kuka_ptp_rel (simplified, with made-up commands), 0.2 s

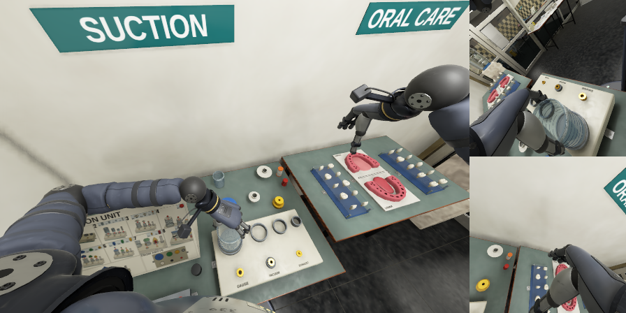R joints 74 54 -52 109 61 -91 45, 564 -258 1228, 0 1 -100, 100 1 0, 96, tips 15 -12 123, 21 106 124, 4 106 125, -13 107 122, -28 104 102. L joints 44 50 -74 128 69 -56 -25, 310 68 967, 0 0 -100, 8 100 0, 83, tips 16 3 125, 24 -95 125, 6 -96 126, -10 -43 56, -22 -42 51. Torso joints 828. Base. Camera 129 15 1539, 67 13 -73, 19 -98 0

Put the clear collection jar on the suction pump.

L: PTP_REL {A1 -0.52, A2 0.06, A3 -0.26, A4 -0.54, A5 -0.29, A6 0.55, A7 -0.63}
L: GRIP(68.4)
